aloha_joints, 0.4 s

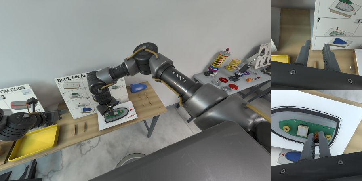R joints 93 -7 -108 90 -71 3 160, 454 40 72, 0 0 -100, -46 89 0, 10. L joints 103 60 -122 133 -41 -43 -46, 512 308 146, 65 -14 -74, -21 -98 0, 28. Torso joints 786. Base. Camera 124 -25 629, 63 -22 -75, -32 -95 0
[1.792, 1.045, -2.133, 2.322, -0.712, -0.747, -0.804, 0.26, 1.622, -0.127, -1.892, 1.569, -1.243, 0.048, 2.792, 0.09, 0.786, 0.000, 0.000, 0.000]

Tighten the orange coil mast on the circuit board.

[1.793, 1.046, -2.133, 2.322, -0.712, -0.747, -0.804, 0.26, 1.641, -0.132, -1.922, 1.576, -1.211, 0.064, 2.534, 0.16, 0.786, 0.000, 0.000, 0.000]
